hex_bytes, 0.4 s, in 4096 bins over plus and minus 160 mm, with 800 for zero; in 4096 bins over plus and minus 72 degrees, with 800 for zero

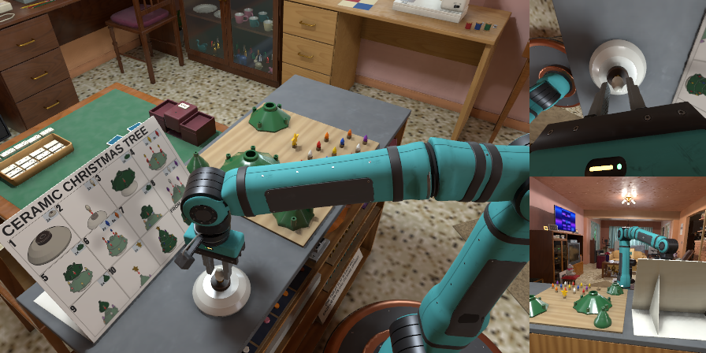R -103 731 506, 1 100 0, -94 0 33, 30. Camera 812, 0 67 74, 100 1 0

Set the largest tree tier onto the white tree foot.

5C187568B7F48036F7708
